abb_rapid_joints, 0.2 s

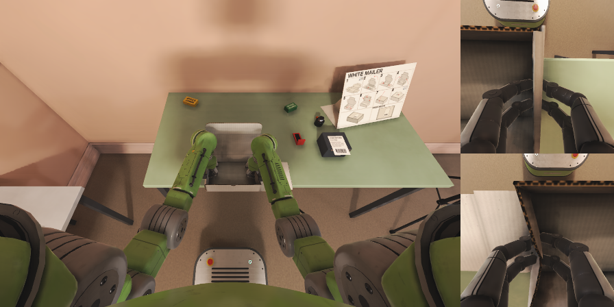R joints -10 -9 46 57 35 -111 -45, 497 -123 23, 6 0 -100, -3 100 0, 0, tips 18 -3 144, 18 10 144, -18 7 138, -18 -7 138. L joints -14 -10 58 42 32 -111 -41, 496 111 32, 1 6 -100, 1 100 6, 5, tips 19 7 144, 18 -13 143, -18 -13 143, -18 7 144. Torso joints 762. Base. Head 0 57. Camera 100 0 815, 54 0 -84, 0 -100 0
T_ROB_R: MoveAbsJ [-10.4,-9.3,45.9,57.4,35.4,-110.6,-45.4], vmax, fine, tool0;
T_ROB_R: g_MoveTo 0.0;
T_ROB_R: Set_thumb [17.9,-3.0,144.4];
T_ROB_R: Set_index [18.4,10.4,143.7];
T_ROB_R: Set_middle [-18.4,6.6,138.4];
T_ROB_R: Set_ring [-18.4,-7.2,138.4];
T_ROB_L: MoveAbsJ [-13.8,-9.7,57.9,42.1,32.4,-110.6,-40.8], vmax, fine, tool0;
T_ROB_L: g_MoveTo 4.6;
T_ROB_L: Set_thumb [18.9,7.3,144.1];
T_ROB_L: Set_index [18.4,-13.3,143.1];
T_ROB_L: Set_middle [-18.4,-13.1,143.1];
T_ROB_L: Set_ring [-18.4,7.5,144.3];
Set_torso [761.6];
Set_base [0.0,0.0,0.0];
Set_head [0.0,57.2];

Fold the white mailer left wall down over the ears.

T_ROB_R: MoveAbsJ [-10.5,-9.2,45.4,57.1,35.2,-109.9,-45.7], vmax, fine, tool0;
T_ROB_R: Set_thumb [18.3,9.9,137.7];
T_ROB_R: Set_index [18.4,-4.2,137.9];
T_ROB_R: Set_middle [-18.4,-8.9,130.1];
T_ROB_R: Set_ring [-18.4,9.6,130.3];
T_ROB_L: MoveAbsJ [-12.7,-10.5,58.8,42.7,34.8,-110.6,-41.8], vmax, fine, tool0;
T_ROB_L: g_MoveTo 6.4;
T_ROB_L: Set_thumb [18.9,8.3,144.1];
T_ROB_L: Set_index [18.4,-15.3,143.1];
T_ROB_L: Set_middle [-18.4,-15.1,143.2];
T_ROB_L: Set_ring [-18.4,8.5,144.3];
Set_base [0.0,-0.1,0.0];
